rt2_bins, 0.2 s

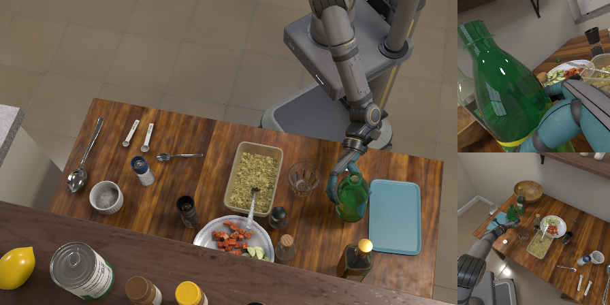R 368 503 151, 22 93 -31, 96 -26 -9, 70, tips 11 -4 105, 17 78 105, 3 79 105. Camera 798 796 1398, -17 -41 -90, -86 51 -7

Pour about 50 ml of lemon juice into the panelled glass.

0 122 125 128 146 151 123 81 128 128 128 128 128 128 128 128 128
